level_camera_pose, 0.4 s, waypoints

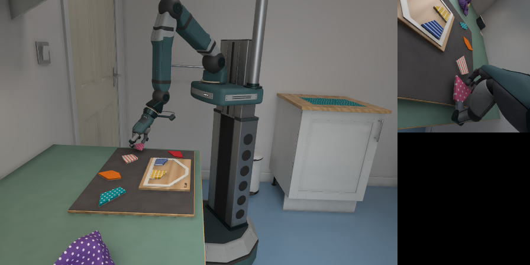R -240 404 1078, -23 97 13, -46 1 -89, 29, tips 15 17 108, 17 78 108, 6 45 62. Base. Camera 434, 1 29 96, 100 -5 0
R440601520477597513454501411029t500500500i500500500m500500500 B500500500

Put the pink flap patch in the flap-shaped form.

R465593496466594503494501400014t500515496i502484494
